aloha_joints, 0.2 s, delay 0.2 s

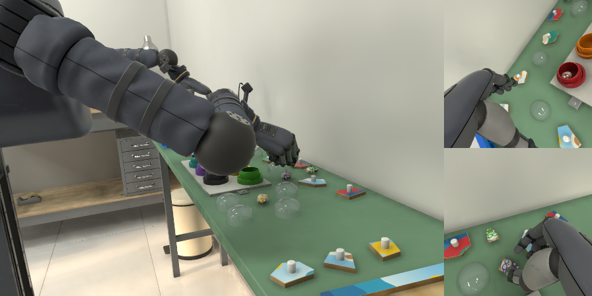R joints 55 21 -76 102 12 -91 125, 577 -19 51, 34 37 -87, 73 -68 0, 13, tips 15 27 124, 15 67 126, 7 43 74, -10 41 66, -21 39 60. L joints 65 90 -71 114 88 -47 -1, 470 390 137, 0 0 -100, -91 42 0, 96, tips 15 12 123, 21 -106 124, 4 -106 125, -13 -107 122, -28 -104 102. Torso joints 666. Base. Camera 179 -829 301, 27 94 -22, 95 -30 -8
[1.138, 1.563, -1.246, 1.981, 1.535, -0.829, -0.020, 1.00, 0.015, 0.012, 0.123, 0.021, -0.106, 0.124, 0.004, -0.106, 0.125, -0.013, -0.107, 0.122, -0.028, -0.104, 0.102, 0.954, 0.363, -1.323, 1.781, 0.211, -1.580, 2.189, 0.13, 0.015, 0.027, 0.124, 0.015, 0.067, 0.126, 0.007, 0.043, 0.074, -0.010, 0.041, 0.066, -0.021, 0.039, 0.060, 0.666, 0.000, 0.000, 0.000]

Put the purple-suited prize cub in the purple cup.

[1.138, 1.563, -1.246, 1.981, 1.535, -0.829, -0.021, 1.00, 0.015, 0.012, 0.123, 0.021, -0.106, 0.124, 0.004, -0.106, 0.125, -0.013, -0.107, 0.122, -0.028, -0.104, 0.102, 0.914, 0.354, -1.341, 1.735, 0.166, -1.537, 2.209, 0.13, 0.015, 0.028, 0.124, 0.016, 0.066, 0.125, 0.006, 0.044, 0.074, -0.010, 0.040, 0.066, -0.022, 0.039, 0.059, 0.666, 0.000, 0.000, 0.000]
